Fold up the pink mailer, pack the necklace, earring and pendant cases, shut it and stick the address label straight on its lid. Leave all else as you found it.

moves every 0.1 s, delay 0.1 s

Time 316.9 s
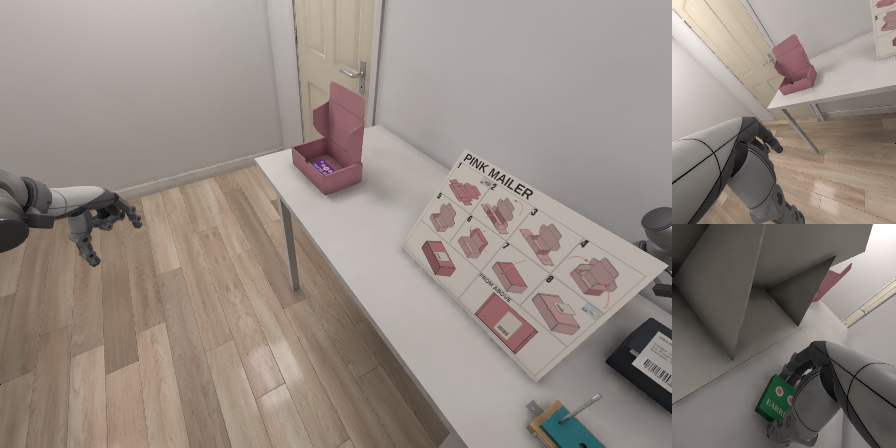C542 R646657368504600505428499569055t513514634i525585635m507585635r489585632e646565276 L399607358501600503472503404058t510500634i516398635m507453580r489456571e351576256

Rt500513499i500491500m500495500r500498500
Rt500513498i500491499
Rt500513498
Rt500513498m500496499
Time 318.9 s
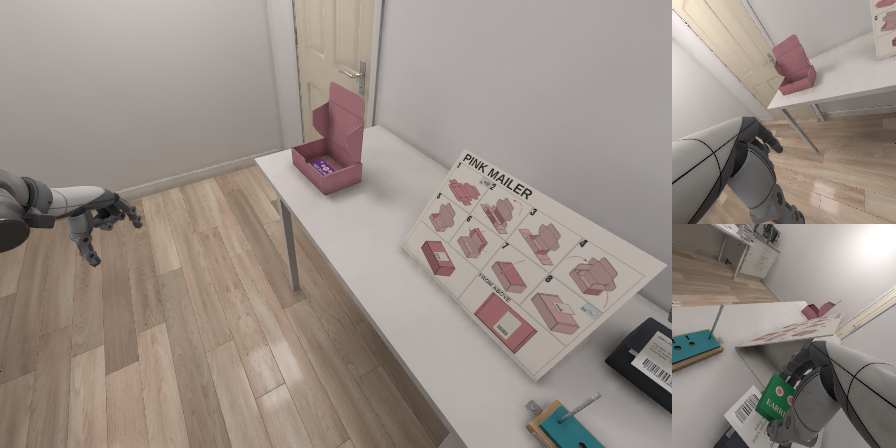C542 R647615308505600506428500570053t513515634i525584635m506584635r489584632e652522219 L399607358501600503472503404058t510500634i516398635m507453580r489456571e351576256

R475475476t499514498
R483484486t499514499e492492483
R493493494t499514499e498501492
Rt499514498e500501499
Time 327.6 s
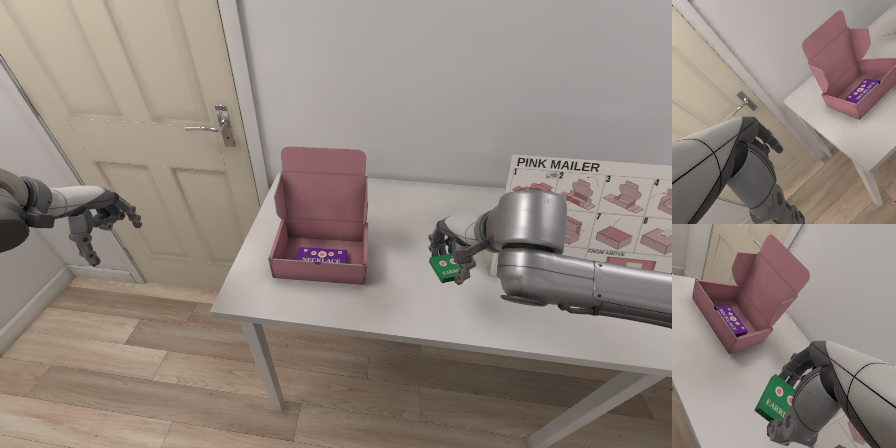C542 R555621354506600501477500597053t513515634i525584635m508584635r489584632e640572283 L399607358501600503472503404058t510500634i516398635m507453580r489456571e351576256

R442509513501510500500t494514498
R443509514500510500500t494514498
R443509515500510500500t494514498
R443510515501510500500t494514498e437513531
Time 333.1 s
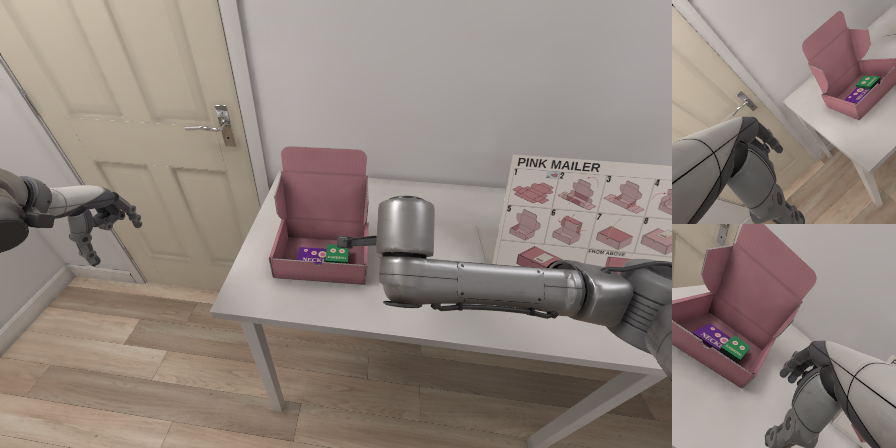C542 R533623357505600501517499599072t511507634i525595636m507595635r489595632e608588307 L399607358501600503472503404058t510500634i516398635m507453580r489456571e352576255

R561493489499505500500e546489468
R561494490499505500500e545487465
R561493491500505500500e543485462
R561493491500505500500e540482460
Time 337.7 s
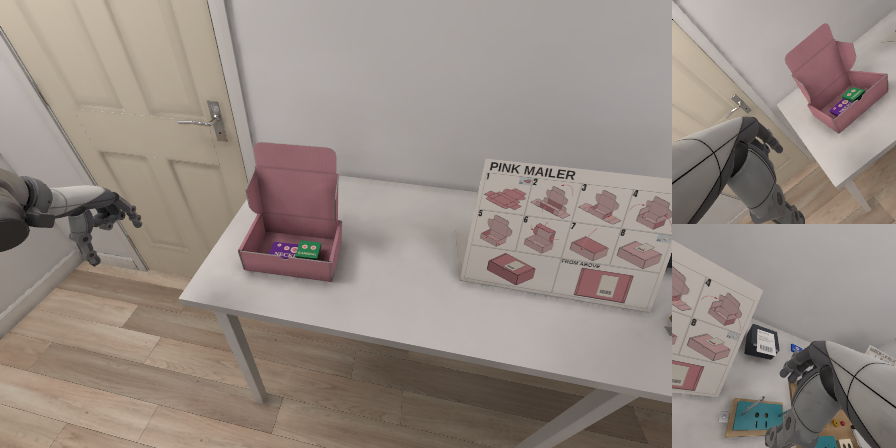C542 R696606332500600500562500579072t511507634i525595636m507595635r489595632e657536228 L399607358501600503472503404058t510500634i516398635m507453580r489456571e352576256

B504433522
B505431523
B505430523
B505430523
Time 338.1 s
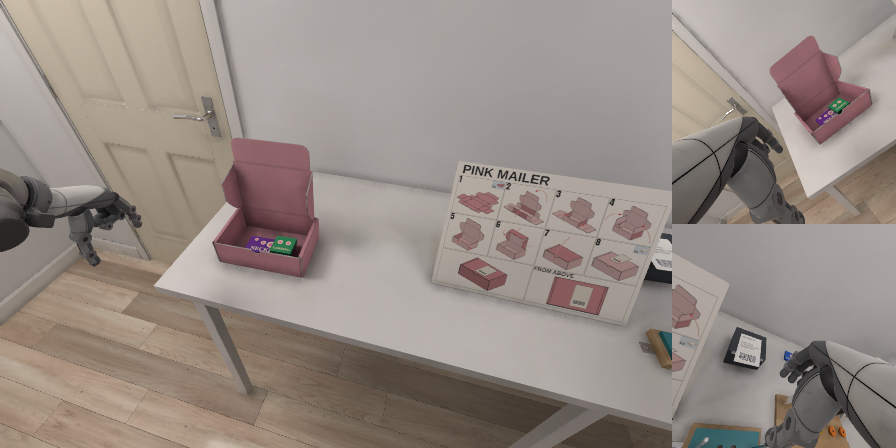C542 R696607332500600500562500579072t511507634i525595636m507595635r489595632e660536229 L399607358501600503472503404058t510500634i516398635m507453580r489456571e355576255

B505430523
B505431523
B504433523
B504435522
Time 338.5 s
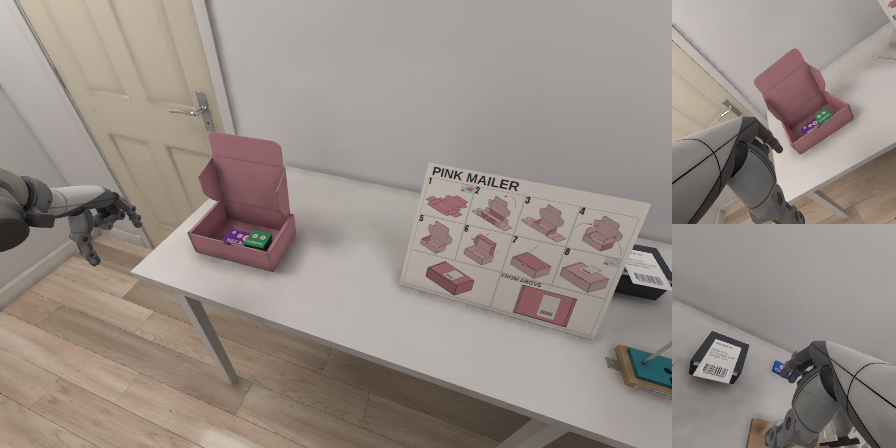C542 R696607332500600500562500579072t511507634i525595636m507595635r489595632e656536228 L399607358501600503472503404058t510500634i516398635m507453580r489456571e351576256

B504438520
B504442519
B504446518
B503452516
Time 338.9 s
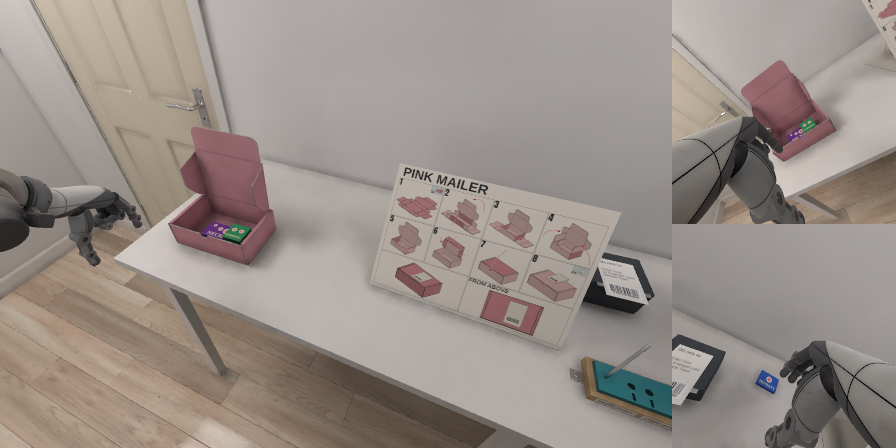C542 R695607332500600500562500579072t511507634i525595636m507595635r489595632e656536228 L399606358501600503472503404058t510500634i516398635m507453580r489456571e351576256

B503457514
B502463512
B502470510
B501477508
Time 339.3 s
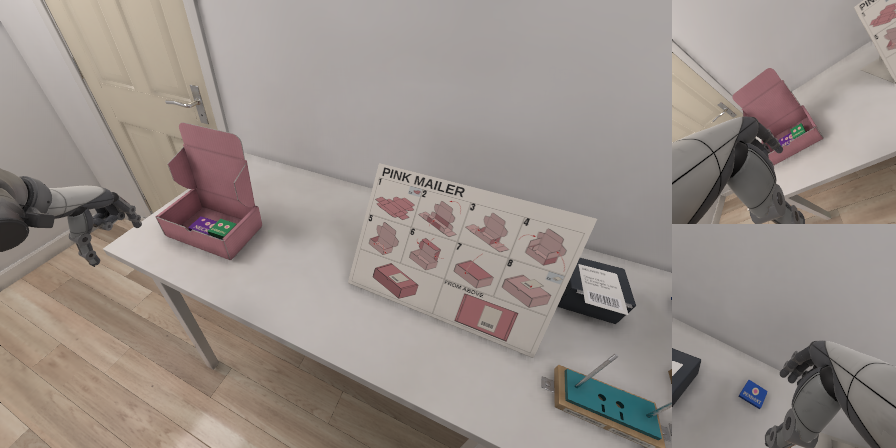C542 R695607332500600500562500579072t511507634i525595636m507595635r489595632e656536228 L399607358500600503472503404058t510500634i516398635m507453580r489456571e350576256

B501483506
B501491503
hold
hold
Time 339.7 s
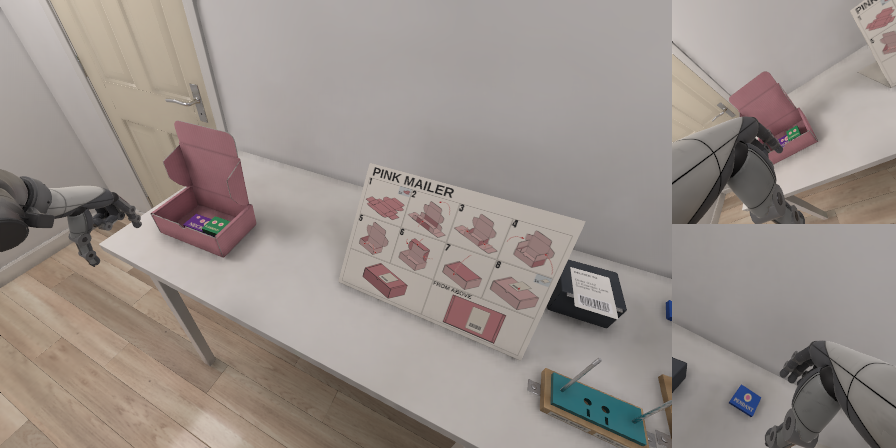C542 R695607332500600500562500579072t511507634i525595636m507595635r489595632e656536228 L398606358500600503472503404058t510500634i516398635m507453580r489456571e350576256

hold
hold
hold
hold
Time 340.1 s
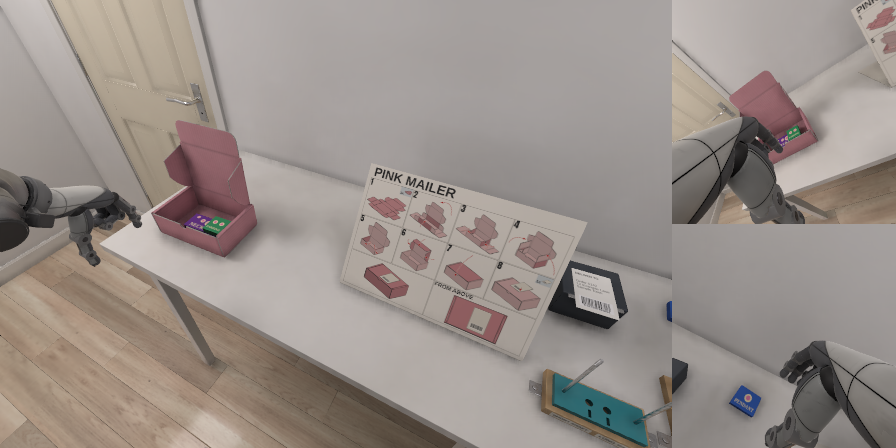C542 R696606332500600500562500579072t511507634i525595636m507595635r489595632e657536227 L399607358501600503472503404058t510500634i516398635m507453580r489456571e352576256

hold
hold
R500509503
R502522509
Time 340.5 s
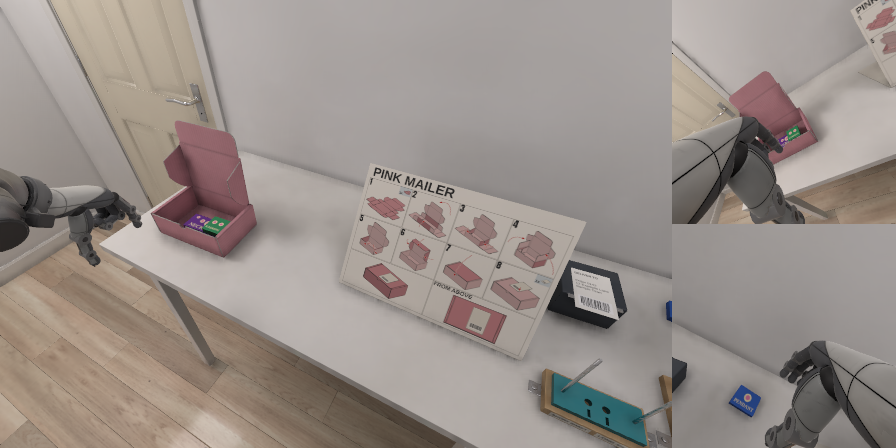C542 R696607332500600500562500579072t511507634i525595636m507595635r489595632e657536228 L399607358501600503472503404058t510500634i516398635m507453580r489456571e351576256

R505536515500499500500
R507544519
R506548521500499500500
R505547520500499499500
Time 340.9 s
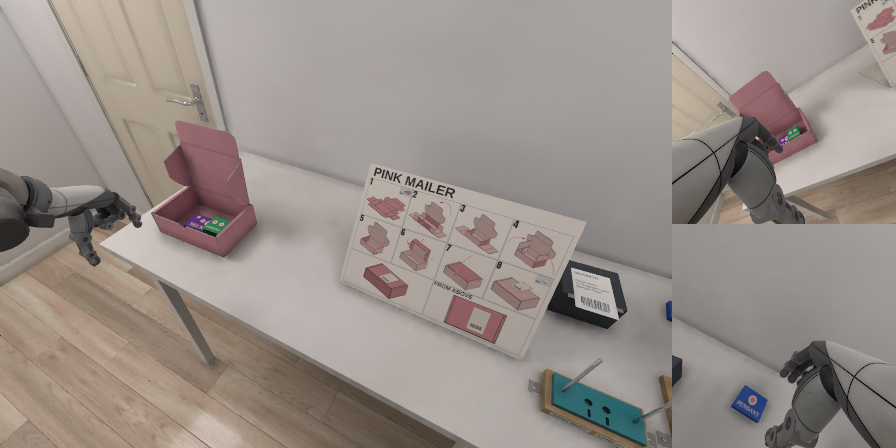C542 R698621338499600500561501579072t511507634i525595636m507595635r489595632e658549235 L399607358501600503472503404058t510500634i516398635m507453580r489456571e351576256

R504538516501499499500
R502526511501499499500
R501512505
hold
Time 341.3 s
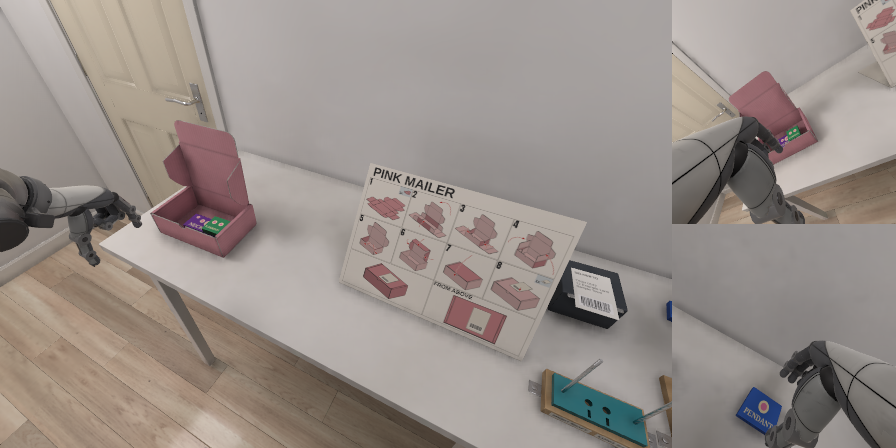C542 R700638345499600500560501580072t511507634i525595636m507595635r489595632e656564244 L399607358501600503472503404058t510500634i516398635m507453580r489456571e351576256

hold
hold
hold
hold
R500499499
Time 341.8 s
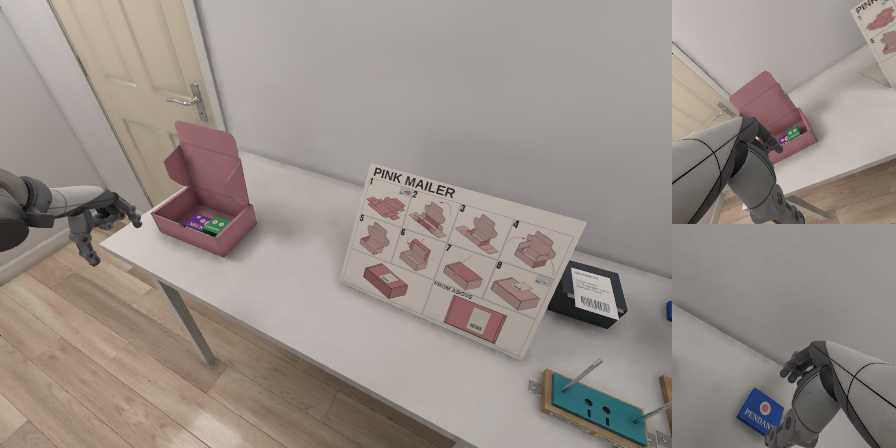C542 R700639346500600500560500580072t511507634i525595636m507595635r489595632e656565244 L399607358501600503472503404058t510500634i516398635m507453580r489456571e351576256

hold
hold
R501513500
R501528500
R501535499
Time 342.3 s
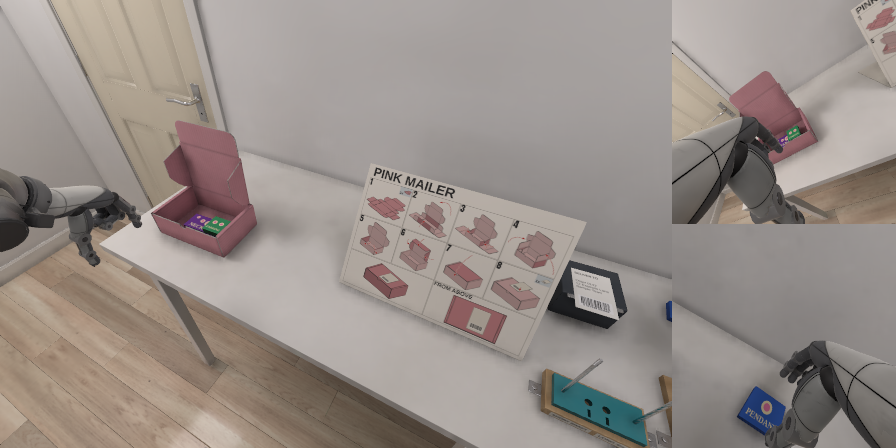C542 R701644346500600500560500580072t511507634i525595636m507595635r489595632e656567245 L399607358501600503472503404058t510500634i516398635m507453580r489456571e351576256

R501533499
R500523499
R499512499e497507506
hold
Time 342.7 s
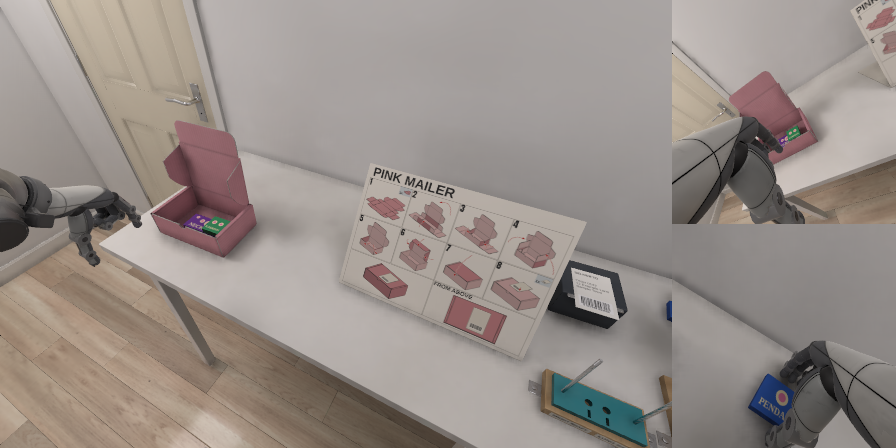C542 R701656346500600500560500580072t511507634i525595636m507595635r489595632e653576248 L399607358501600503472503404058t510500634i516398635m507453580r489456571e351576256

R499499499
hold
R500499499500501500500t500501500i500499500m500498500r500499500
Rt501505500i500495500m500495500r500496500
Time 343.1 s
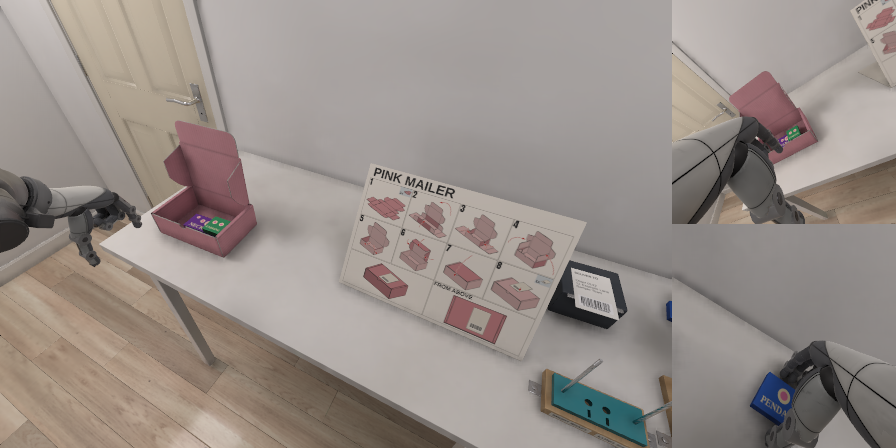C542 R701657346500600500560500580072t511507634i525595636m507595635r489595632e653576249 L399607358501600503472503404058t510500634i516398635m507453580r489456571e351576256

hold
Rt501504500i500495500m500495500r500495500
Rt501504500i500495500m500495500r500495500
Rt501504500i500495500m500495500r500495500
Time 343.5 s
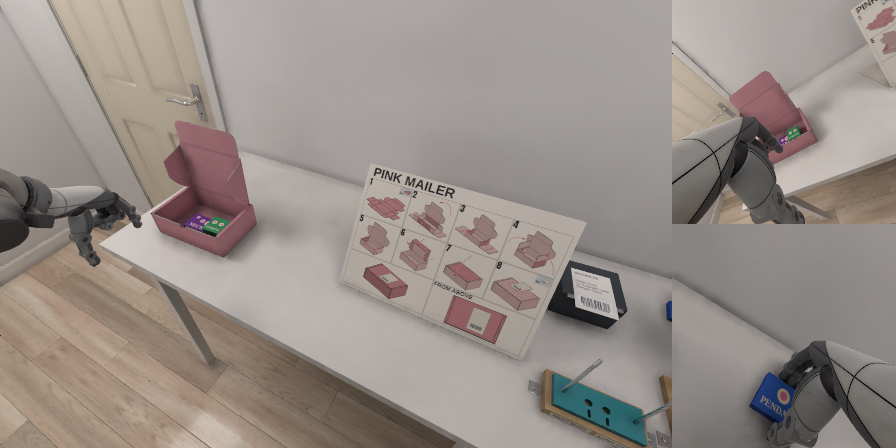C542 R701657346500600500560500580062t512512634i525589636m507589635r489590632e653576249 L399607358501600503472503404058t510500634i516398635m507453580r489456571e351576256

Rt501504500i500495500m500495500r500495500
Rt501504500i500495500m500495500r500495500
Rt501504500i500495500m500495500r500495500
Rt500501500i499499500m500499500r500494500
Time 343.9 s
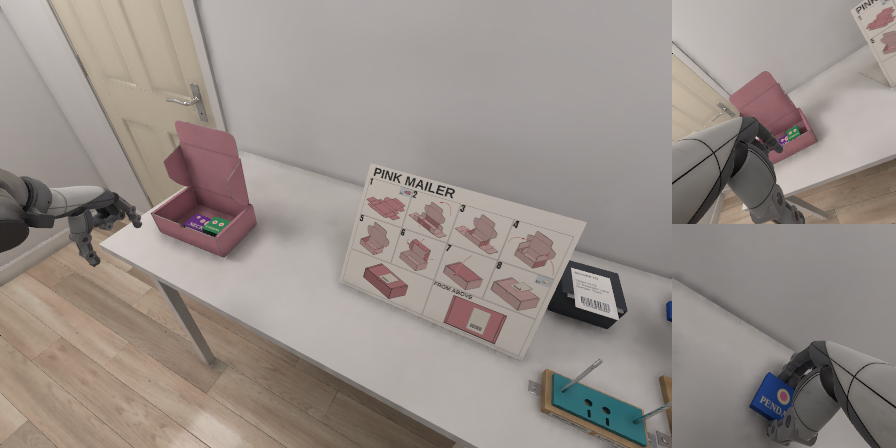C542 R701657346500600500560500580052t513515634i525583636m507583636r489583632e653576249 L399607358501600503472503404058t510500634i516398635m507453580r489456571e351576256

Rt500506499i499498499
Rt501512499i499496499m500499499r500498499
Rt501515498i500494499m500497499r500498499
Rt501514498
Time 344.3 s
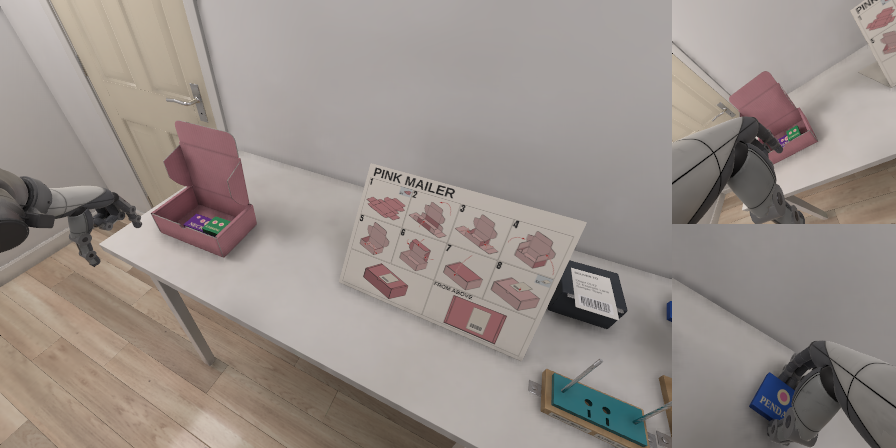C542 R701657346500600500560500580051t513516634i525583635m507583635r489582631e653576249 L399607358501600503472503404058t510500634i516398635m507453580r489456571e351576256

Rt501514498i500492499m500495499r500498500
Rt500513498
Rt500513498
R499497499t500513498
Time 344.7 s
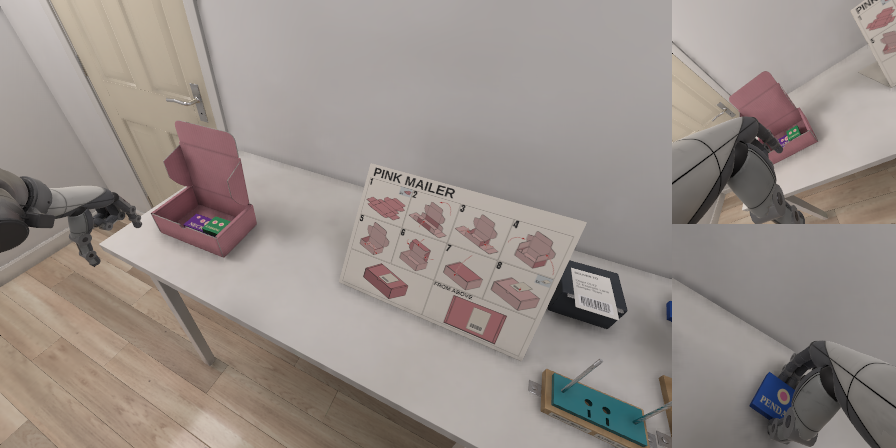C542 R701657346500600500560500580050t513516634i525582635m507583635r489583632e653576249 L399607358501600503472503404058t510500634i516398635m507453580r489456571e351576256

R499487499t500514498
R497475498500499500500t500514498
R486465496500497500500t500514498
R472462492500495500500t500514498
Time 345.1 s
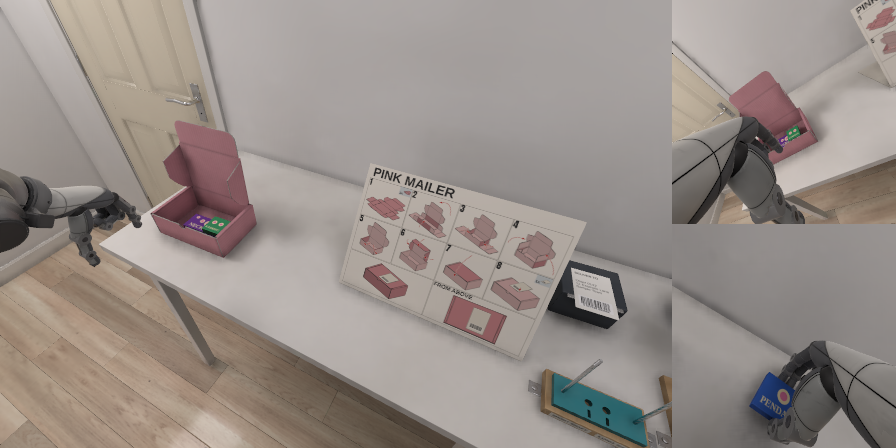C542 R700650346500600500559500580050t513516634i525582635m507583635r489583632e654573247 L399607358501600503472503404058t510500634i516398635m507453580r489456571e351576256

R461464489500493500500t500514498
R455467488500492501500t500514498
R452468488500491501500t500514498
R452469488500491501500t500514498
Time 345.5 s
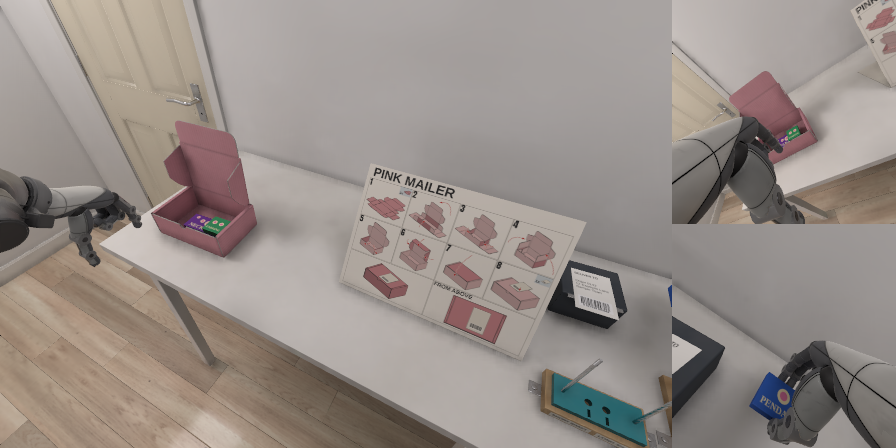C542 R683635342501600500551499586050t513516634i525582635m507583635r489583632e658560237 L399607358501600503472503404058t510500634i516398635m507453580r489456571e351576256

R452470488500491501500t500514498
R452469488499491501500t500514498
R452469487499491501500t500514498
R452469487499491501500t500514498
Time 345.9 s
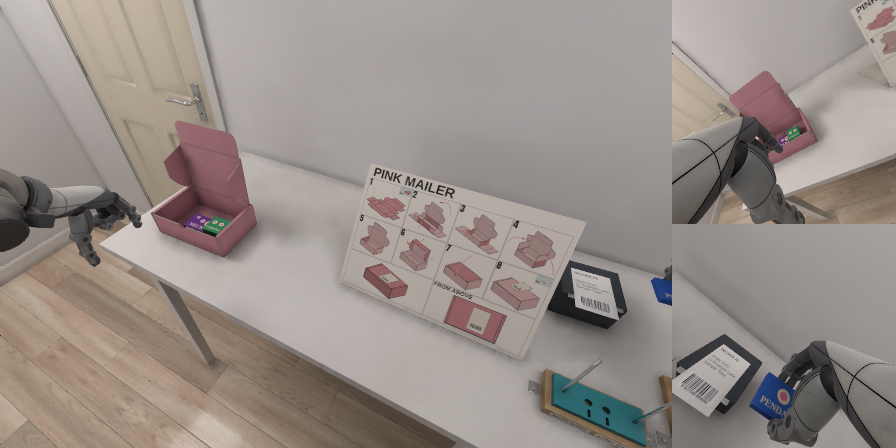C542 R662621338501600500539499592050t513516634i525582635m507583635r489583632e658546229 L399607358501600503472503404058t510500634i516398635m507453580r489456571e351576256

R452469488500491501500t500514498
R454470488500492501500t500514498
R463475490499493501500t500514498
R473482492499495501500t500514498
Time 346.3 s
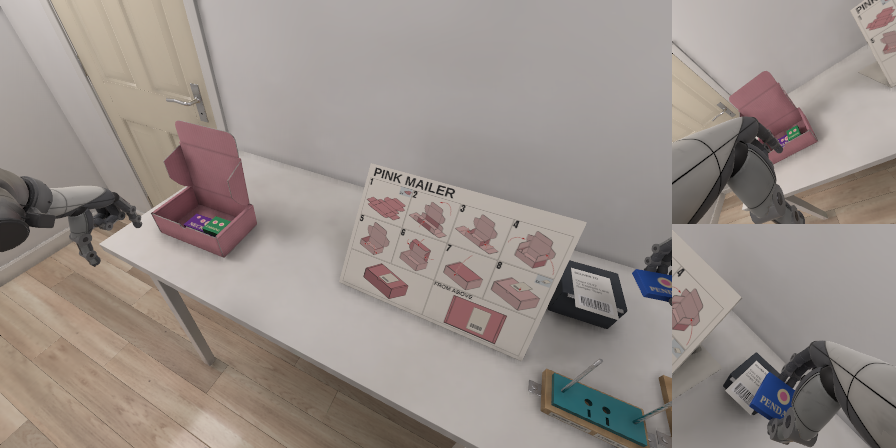C542 R642608333501600501527499596050t513516634i525582635m507583635r489583632e656534225 L399607358501600503472503404058t510500634i516398635m507453580r489456571e351576256

R486491496500497501500t500514498
R496497498t500514498
Rt500514498
Rt500514498
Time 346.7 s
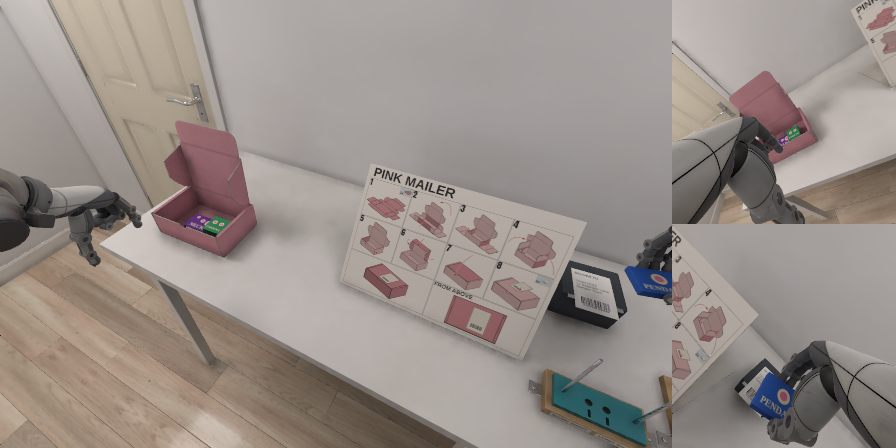C542 R637605332501600500523500597050t513516634i525582635m507583635r489583632e655531224 L399607358501600503472503404058t510500634i516398635m507453580r489456571e351576256

Rt500514498
Rt499514498m499496499
Rt499514498 B500501499
Rt499514498r500497499 B500506497
Rt499514498 B500512495
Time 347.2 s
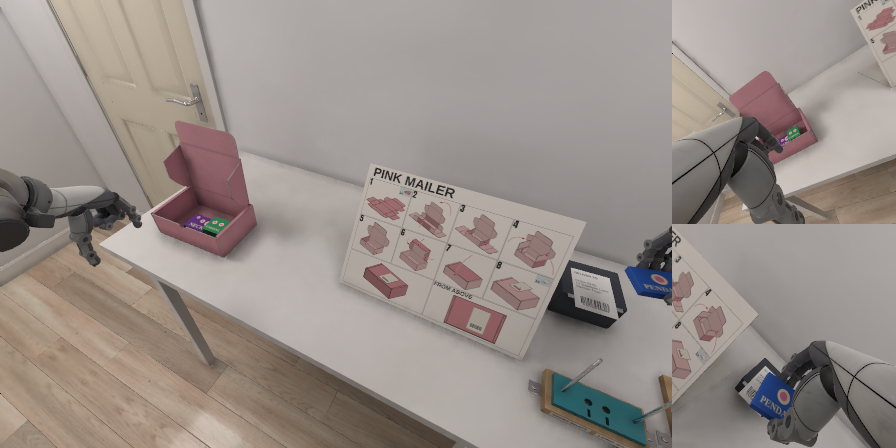C542 R637606332500600500523500597050t513516634i525582635m506583635r489582632e655531224 L399607358500600503472503404058t510500634i516398635m507453580r489456571e350576256

R498498499500500500500t499514498 B500518492
Rt499514498r500498500 B500524489
Rt499514498 B500530485
Rt499514498 B500535483
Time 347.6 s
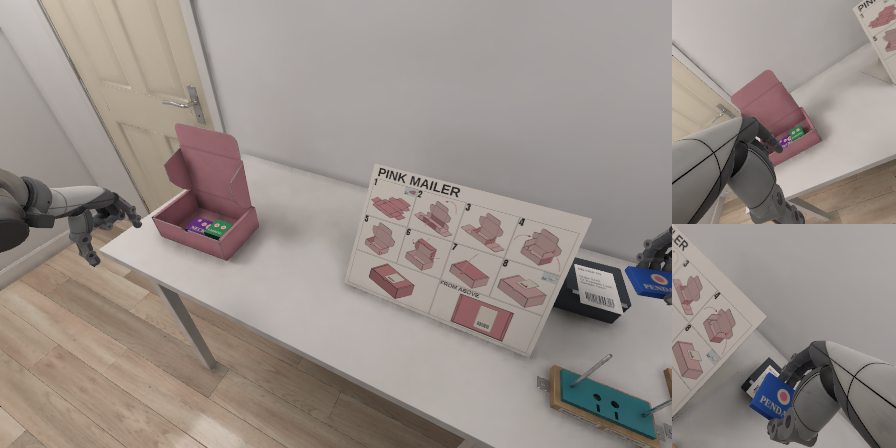C542 R637605332500600500523500597050t513516634i525582635m506583635r489582631e656530225 L399607358500600503472503404058t510500634i516398635m507453580r489456571e352576255

Rt499514498 B500540481
Rt499514498 B500546478
Rt499514498 B500551475
Rt499514498 B500555474
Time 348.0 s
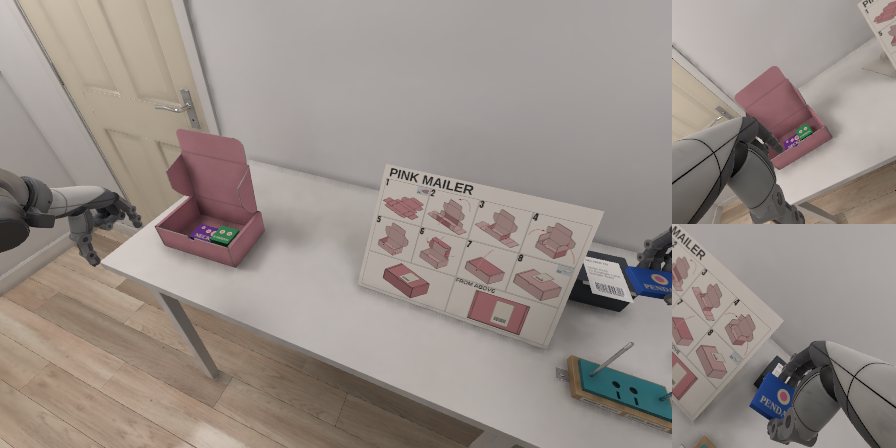C542 R637606332500600500523500597050t513516634i525582635m506583635r489582631e657531225 L399606358500600503472503404058t510500634i516398635m507453580r489456571e353576254

Rt499514498 B500558472
Rt499514498 B500561470
Rt498514498 B501565469
Rt498514498 B501568468
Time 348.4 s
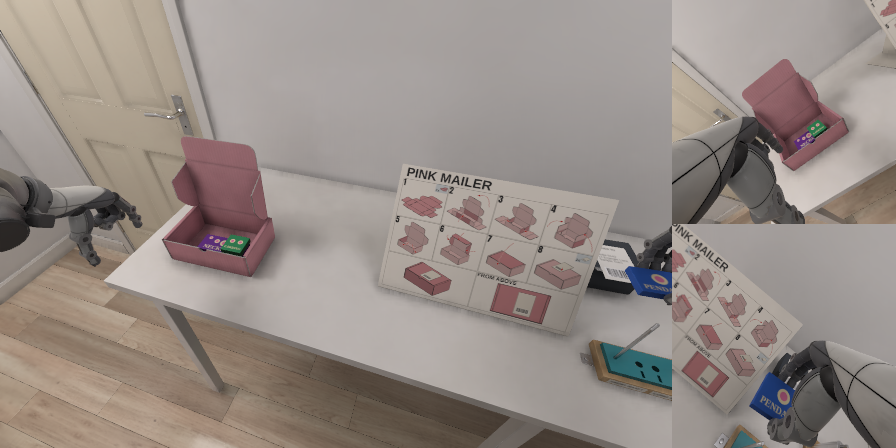C542 R637605332500600500523500597050t513516634i525582635m506583635r489582631e659531226 L399607358501600503472503404058t510500634i516398635m507453580r489456571e354576254

R498499500t498514498 B501569467
Rt498514498 B501571466
Rt498514498 B501572465
Rt498514498 B501572465
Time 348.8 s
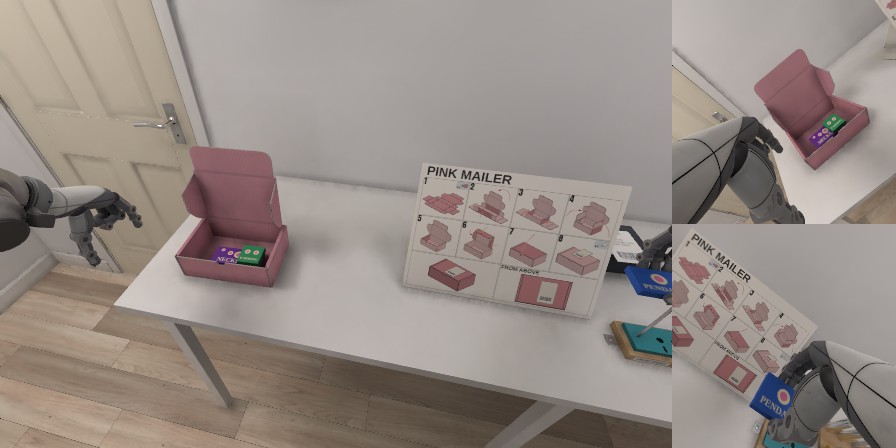C542 R637605332500600500523500597050t513516634i525582635m506583635r489582631e659531226 L399607358501600503472503404058t510500634i516398635m507453580r489456571e355576254

Rt498514498 B501572465
Rt498514498 B501572465
Rt498514498 B501570466
Rt498514498 B501569467
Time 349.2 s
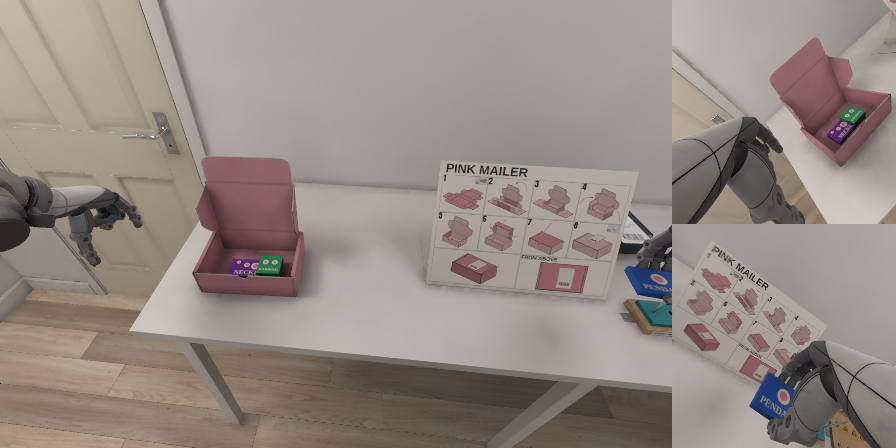C542 R637605332500600500523500597050t513516634i525582635m506583635r489582631e660531226 L399607358501600503472503404058t510500634i516398635m507453580r489456571e355576254

Rt498514498 B500567468
Rt498514498 B500564469
Rt498514498 B501560471
Rt497514498 B501557473
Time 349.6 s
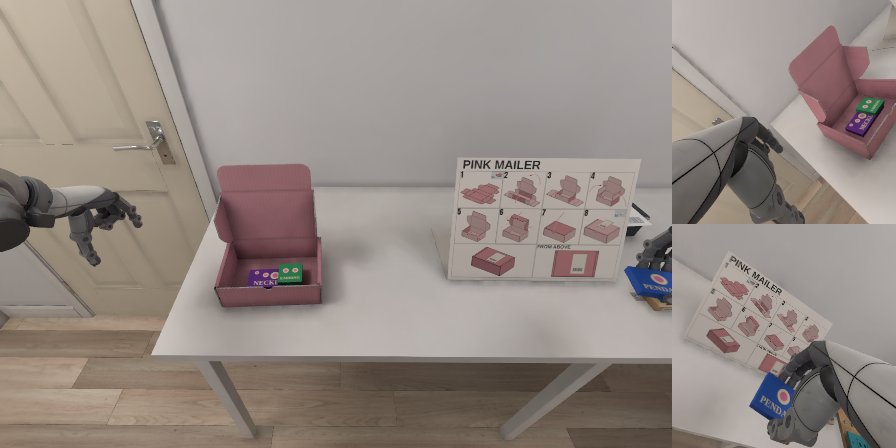C542 R637605332500600500523500597050t513516634i525582635m506583635r489582631e659531225 L399607358501600503472503404058t510500634i516398635m507453580r489456571e355576254

Rt497514498 B500553475
Rt497514498 B500548477
Rt497514498 B500544478
Rt497514498i500493499 B500539481
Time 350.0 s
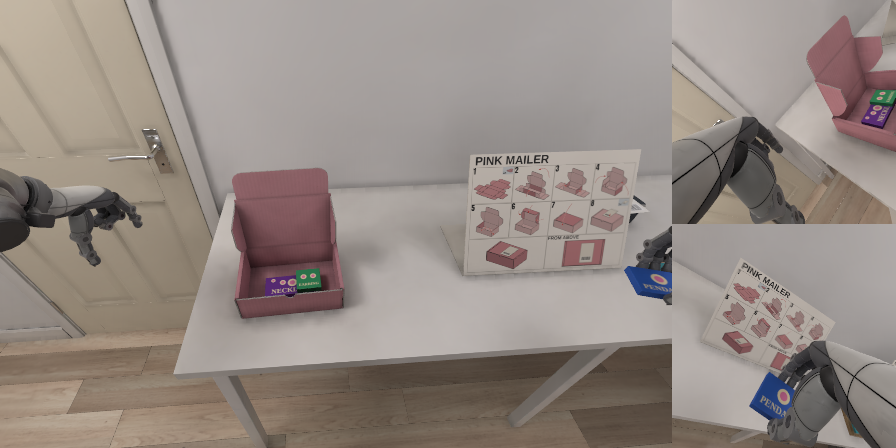C542 R637605332500600500523500597050t513516634i525582635m506583635r489582631e658531225 L399607358501600503472503404058t510500634i516398635m507453580r489456571e354576255

Rt497514498 B500534484
Rt497514498 B500528487
Rt497513498 B500522489
Rt497513498 B500516492
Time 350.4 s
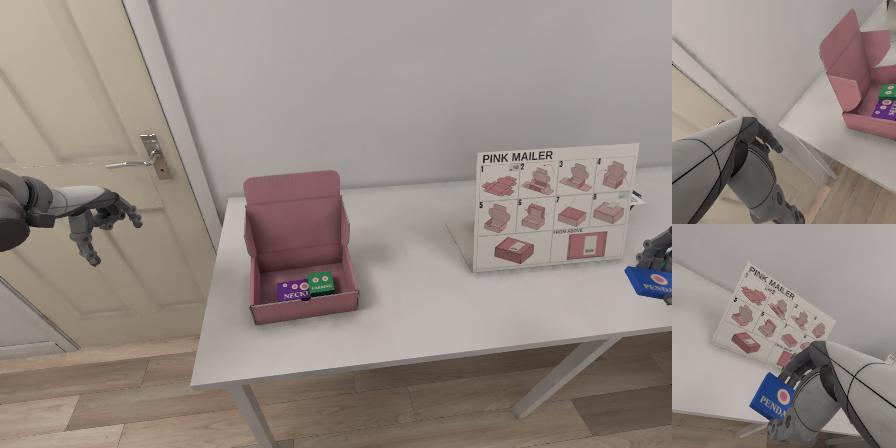C542 R637605332500600500523500597050t513516634i525582635m506583635r489583631e657531224 L399607358501600503472503404058t510500634i516398635m507453580r489456571e353576255

Rt497514498 B500510495
Rt497514498
Rt497514498
Rt497514498
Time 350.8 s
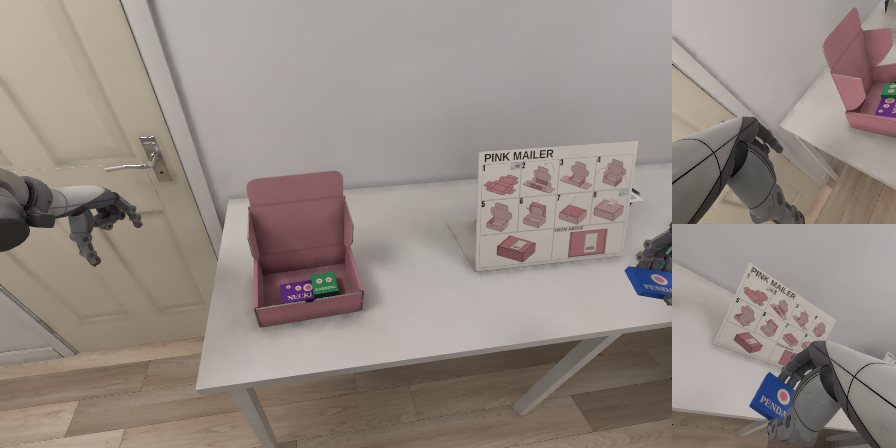C542 R637605332500600500523500597050t513516634i525582635m506583635r489583631e656531224 L399607358501600503472503404058t510500634i516398635m507453580r489456571e352576256

Rt497514498
Rt497514498
Rt496514498
Rt496514498
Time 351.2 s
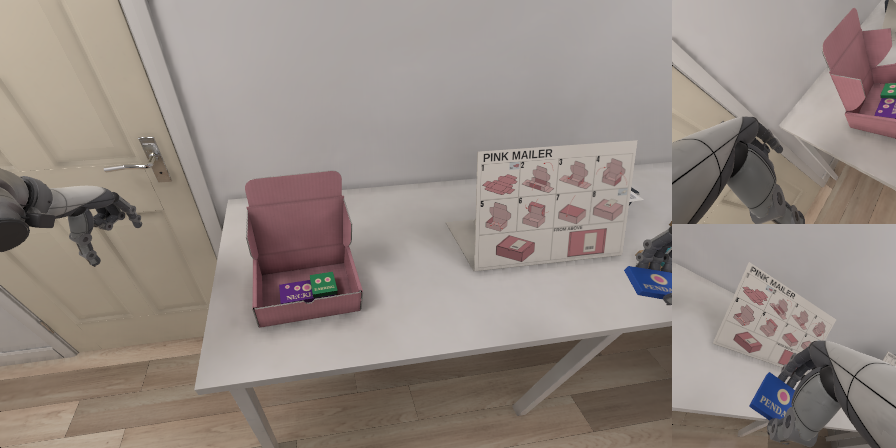C542 R637605332500600500523500597050t513516634i525582635m506583635r489583631e655531224 L399607358501600503472503404058t510500634i516398635m507453580r489456571e351576256

Rt496514498
Rt496514498
Rt496514498i499493499
R498500499t496514498
R487501502500499500500t496514498
R474504506500498500500t496514498
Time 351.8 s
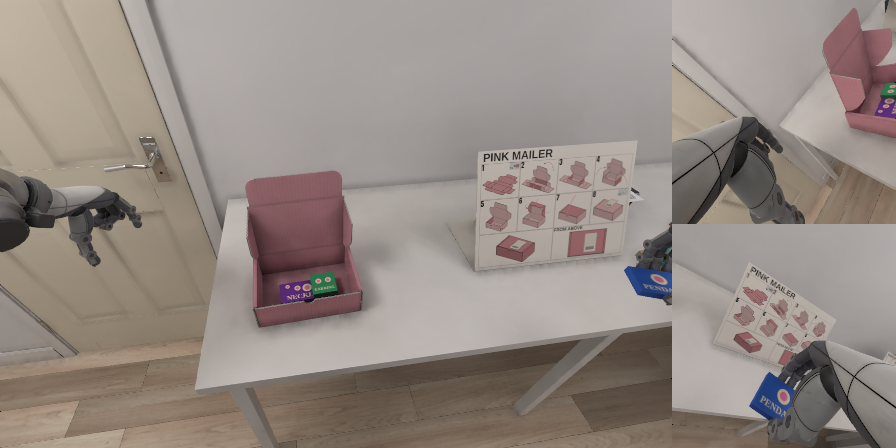C542 R637605332500600500523500597050t513516634i525582635m506583635r489582631e655531224 L399607358501600503472503404058t510500634i516398635m507453580r489456571e351576256

R459508511500497500500t496514498
R448510516500496500500t496514498m501497499
R443512518500495500500t496514498
R443512517500495500500t496514498m500497500
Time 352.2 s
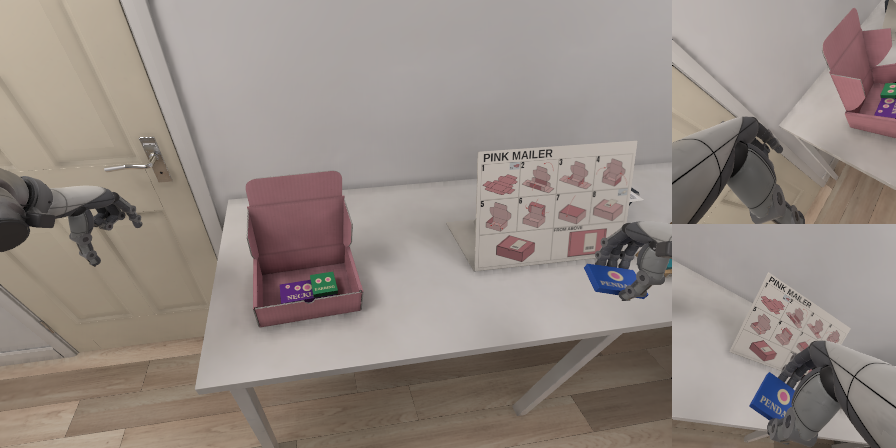C542 R620609337500600500519500598050t513516634i525582635m506583635r489582631e658547234 L399607358501600503472503404058t510500634i516398635m507453580r489456571e351576256

R442511515500496500500t496513498e490546547
R441511514501495500500t496513498e484542549
R441511512501495500500t495513498e479539549
R441511509500495501500t495514498e475536547
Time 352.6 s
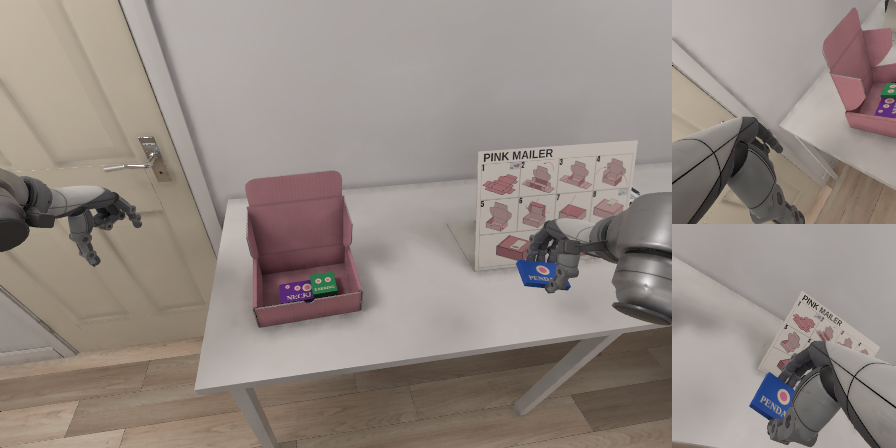C542 R594614344501600500512500599050t513516634i525582635m507583636r489583632e654568254 L399607358501600503472503404058t510500634i516398635m507453580r489456571e351576256

R441511506500495501500t495514498e471532546
R441510504500495500500t495513498e468528545
R440509501500495500500t495513498
R440508499500495501500t495513498
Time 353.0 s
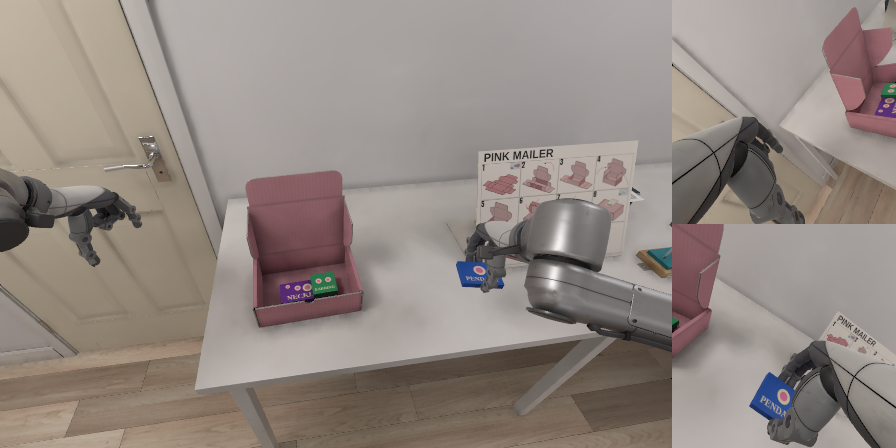C542 R568619348501600500505500600050t513516634i525582635m507583636r489583632e642582275 L399607358501600503472503404058t510500634i516398635m507453580r489456571e351576256

R440508497500495501500t495514498
R440507495500495501500t495514498
R440506493501496501500t495513498e453515534
R441506493501496500500t495513498m500496499
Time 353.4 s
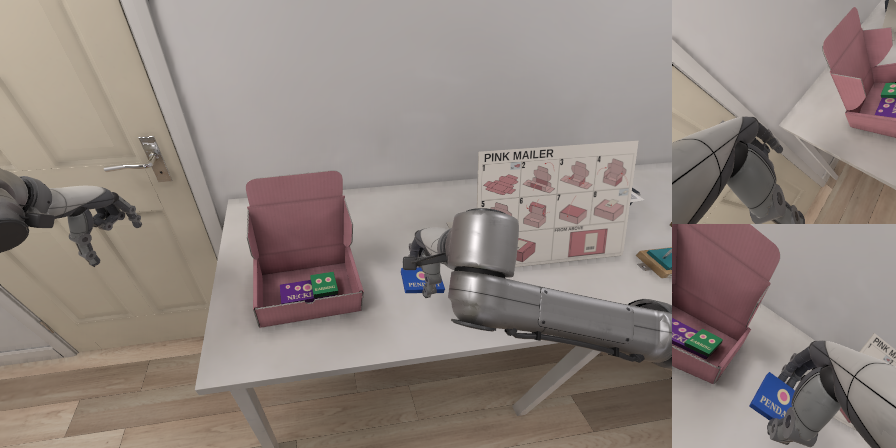C542 R541623347500600500498500600050t513516634i525582635m507583636r489583632e624593291 L399607358501600503472503404058t510500634i516398635m507453580r489456571e352576256

R441506493500495500500t495513498
R440506494500495501500t495514498
R440505495500495501500t495514498e448506523
R441506494500495501500t495514498e448503520
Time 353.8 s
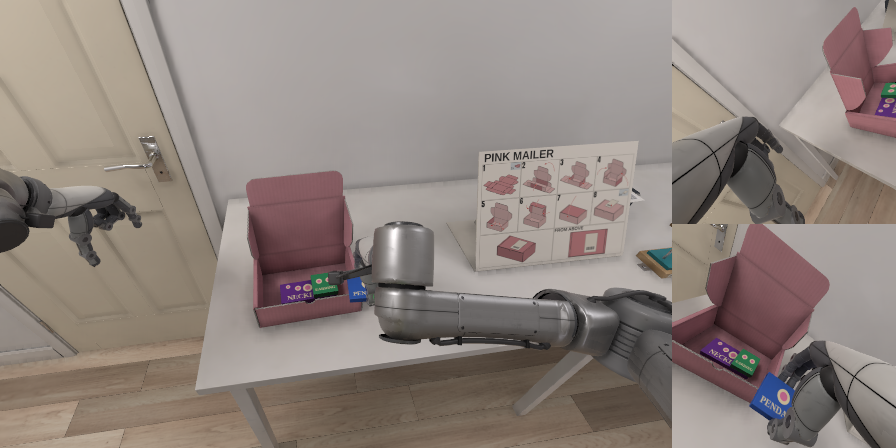C542 R515626345500600500491500600050t513516634i525582635m507583635r489583632e602599304 L399607358501600503472503404058t510500634i516398635m507453580r489456571e352576256

R442506495500496501500t495514498e447503516
R443507496500496501500t495514498e448502512
R454506497501496501500t494514498
R468504498501497501500t494514498e472494507
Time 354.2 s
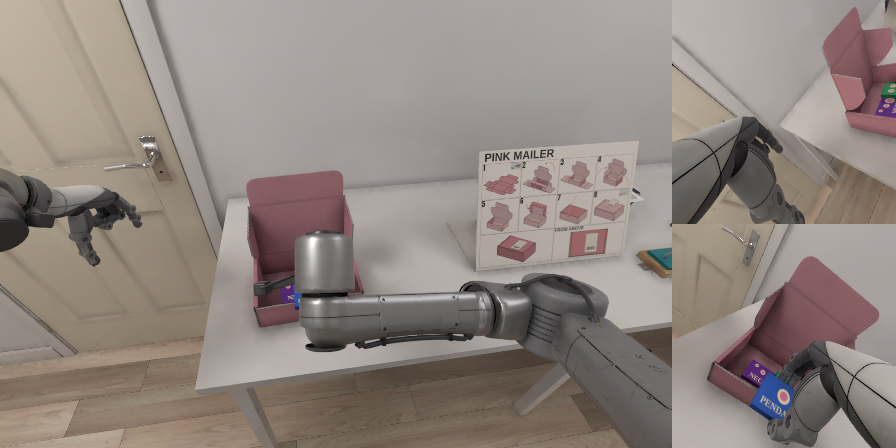C542 R488629344500600499484501599050t513516634i525582635m507583635r489583632e579600312 L400607358501600503472503404058t510500634i516398635m507453580r489456571e352576256

R484502499t494514498e487492506
R497500499t494514498
Rt494514498
Rt494514498
